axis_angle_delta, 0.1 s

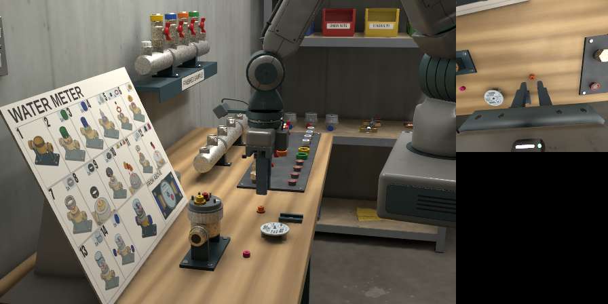R 383 247 50, 1 0 -100, 13 -99 0, 22. Camera 54 1193 401, 38 -89 -27, -92 -39 -1

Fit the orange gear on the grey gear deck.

position: -0.1 -0.2 -0.9; rotation: -0.20 0.28 0.94 1.4
